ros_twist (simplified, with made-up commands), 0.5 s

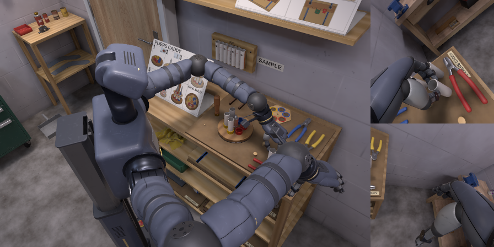R 505 -328 306, 0 0 -100, 100 0 0, 96, tips 15 -12 123, 21 106 124, 4 106 125, -13 107 122, -28 104 102. L 573 -33 99, 0 0 -100, -51 86 0, 18, tips 15 -32 123, 24 -66 125, 6 -65 124, -10 -40 60, -21 -40 54. Base. Camera 113 -656 1004, 13 70 -70, 96 -27 -9

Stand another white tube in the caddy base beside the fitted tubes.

right_twist: {linear: {x: 0.000, y: 0.000, z: 0.000}, angular: {x: 0.00, y: 0.00, z: 0.00}}
right_gripper: {position: 0.096}
right_thumb: {thumb_x: 0.000, thumb_y: 0.000, thumb_z: 0.000}
right_index: {index_x: 0.000, index_y: 0.000, index_z: 0.000}
right_middle: {middle_x: 0.000, middle_y: 0.000, middle_z: 0.000}
right_ring: {ring_x: 0.000, ring_y: 0.000, ring_z: 0.000}
right_little: {little_x: 0.000, little_y: 0.000, little_z: 0.000}
left_twist: {linear: {x: -0.012, y: 0.105, z: 0.103}, angular: {x: -0.01, y: 0.01, z: -0.15}}
left_gripper: {position: 0.003}
left_thumb: {thumb_x: 0.002, thumb_y: -0.005, thumb_z: -0.003}
left_index: {index_x: 0.000, index_y: 0.000, index_z: 0.000}
left_middle: {middle_x: 0.000, middle_y: 0.000, middle_z: 0.000}
left_ring: {ring_x: 0.001, ring_y: -0.003, ring_z: -0.006}
left_little: {little_x: -0.001, little_y: -0.002, little_z: -0.002}
cmd_vel: {linear: {x: 0.000, y: 0.000}, angular: {z: 0.000}}
